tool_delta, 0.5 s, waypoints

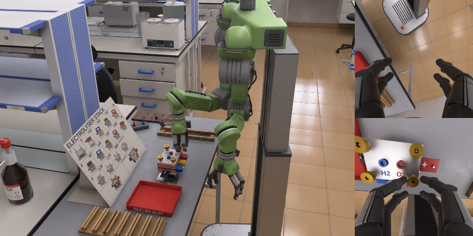R -13 956 1485, 7 100 -1, 16 0 99, 26, tips 18 -21 147, 18 21 147, -18 21 146, -18 -21 147. L 154 946 1161, 0 100 0, 79 0 -62, 93, tips 18 54 147, 18 -54 147, -18 -55 146, -18 55 147. Base. Camera 1076, -2 48 88, 100 4 0

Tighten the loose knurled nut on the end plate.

R496503500498500475501t500500500i500500500m500500500r500500500 L501501500500500501501t500500500i500499500m500499500r500501500 B500500500
